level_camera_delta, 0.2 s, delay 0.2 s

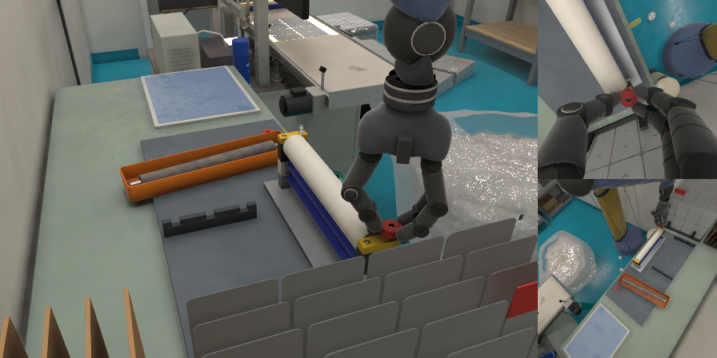R 161 411 523, 0 100 0, 98 0 -21, 17, tips 0 -21 176, 15 19 177, -15 18 177. Base. Camera 1442, -1 54 84, 100 2 0

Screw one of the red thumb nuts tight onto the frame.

R501500501501591500485t500511496i500492497m500495498 B500500500
